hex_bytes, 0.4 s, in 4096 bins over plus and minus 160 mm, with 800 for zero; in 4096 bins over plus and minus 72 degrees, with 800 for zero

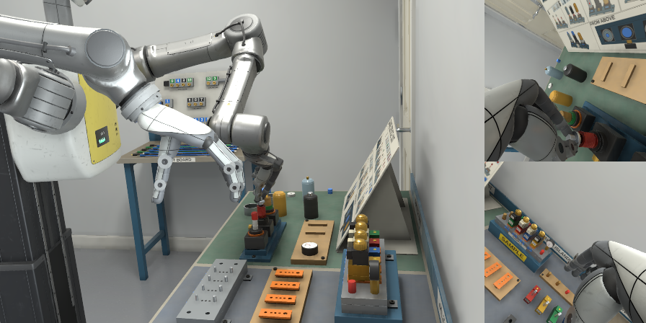R -90 229 759, 0 100 0, 100 0 -8, 104, tips 9 -10 133, 25 112 135, 7 113 135, -11 113 131. L 15 406 1266, -31 93 21, -57 0 -82, 1, tips 17 -38 134, 17 -61 135, 7 -49 68, -11 -47 60. Base. Camera 535, -2 24 97, 100 8 0

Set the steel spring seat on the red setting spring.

8008008008008008000008008008008008008008008008008008008008037F180A8127FD7F8FF580081680B8007E680D8017FF80F800800811800800800
